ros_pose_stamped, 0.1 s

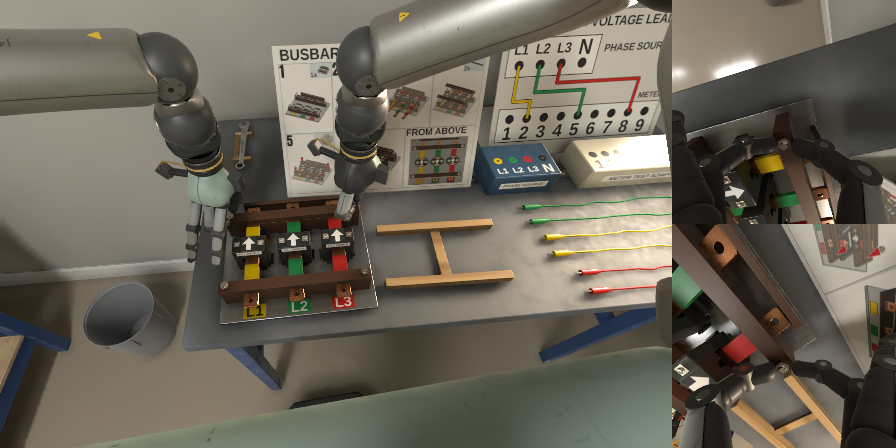R 513 -107 64, 0 1 -100, 82 -58 0, 15, tips 0 -17 128, 23 101 130, 0 16 131, -23 96 135. L 522 134 64, -1 0 -100, 91 -40 -1, 15, tips 0 17 128, 23 -102 129, 0 -16 131, -23 -102 130. Base. Head -9 56. Camera 126 -11 592, 55 -9 -83, -16 -99 0
right_pose: {position: {x: 0.5130, y: -0.1071, z: 0.0637}, orientation: {x: -0.888, y: -0.460, z: -0.002, w: 0.003}}
right_gripper: {position: 0.0154}
right_thumb: {thumb_x: 0.0000, thumb_y: -0.0172, thumb_z: 0.1284}
right_index: {index_x: 0.0230, index_y: 0.1014, index_z: 0.1303}
right_middle: {middle_x: 0.0000, middle_y: 0.0159, middle_z: 0.1309}
right_ring: {ring_x: -0.0230, ring_y: 0.0963, ring_z: 0.1347}
left_pose: {position: {x: 0.5223, y: 0.1338, z: 0.0638}, orientation: {x: -0.838, y: -0.546, z: 0.002, w: 0.003}}
left_gripper: {position: 0.0149}
left_thumb: {thumb_x: 0.0000, thumb_y: 0.0170, thumb_z: 0.1285}
left_index: {index_x: 0.0230, index_y: -0.1020, index_z: 0.1293}
left_middle: {middle_x: 0.0000, middle_y: -0.0156, middle_z: 0.1305}
left_ring: {ring_x: -0.0230, ring_y: -0.1019, ring_z: 0.1297}
base: {forward: 0.0000, left: 0.0000, turn_left: 0.000}
head: {pan: -0.156, tilt: 0.976}

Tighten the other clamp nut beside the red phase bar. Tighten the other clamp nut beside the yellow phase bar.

right_pose: {position: {x: 0.5130, y: -0.1071, z: 0.0636}, orientation: {x: -0.889, y: -0.458, z: -0.002, w: 0.003}}
right_gripper: {position: 0.0109}
right_thumb: {thumb_x: 0.0000, thumb_y: -0.0142, thumb_z: 0.1294}
right_index: {index_x: 0.0230, index_y: 0.1017, index_z: 0.1296}
right_middle: {middle_x: 0.0000, middle_y: 0.0124, middle_z: 0.1309}
right_ring: {ring_x: -0.0230, ring_y: 0.1028, ring_z: 0.1291}
left_pose: {position: {x: 0.5223, y: 0.1341, z: 0.0636}, orientation: {x: -0.838, y: -0.545, z: 0.003, w: 0.003}}
left_gripper: {position: 0.0103}
left_thumb: {thumb_x: 0.0000, thumb_y: 0.0140, thumb_z: 0.1285}
left_index: {index_x: 0.0230, index_y: -0.1022, index_z: 0.1293}
left_middle: {middle_x: 0.0000, middle_y: -0.0121, middle_z: 0.1305}
left_ring: {ring_x: -0.0230, ring_y: -0.1022, ring_z: 0.1292}
head: {pan: -0.154, tilt: 0.976}
